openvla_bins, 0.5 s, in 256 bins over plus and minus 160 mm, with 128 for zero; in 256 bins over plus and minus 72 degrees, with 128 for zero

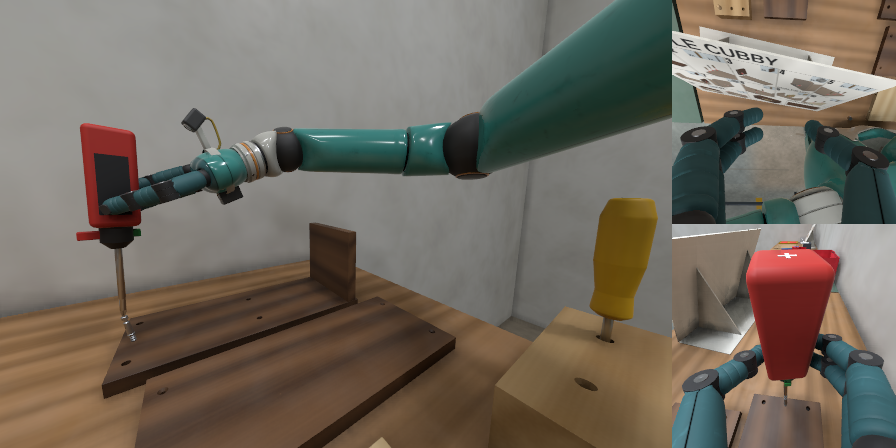R -251 -24 260, -70 45 -56, -67 -14 73, 35, tips 0 -24 143, 12 28 147, -12 28 147. L -343 -105 -136, 2 99 15, 83 -10 55, 43, tips 0 30 145, 12 -30 147, -12 -30 147. Base. Camera 201, 0 -99 -14

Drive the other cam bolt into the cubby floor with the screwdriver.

128 128 127 128 128 128 40 128 128 128 128 128 128 128 128 128 128 128 128 128 128 128 88 128 128 128 128 128 128 128 128 128 128 128 128
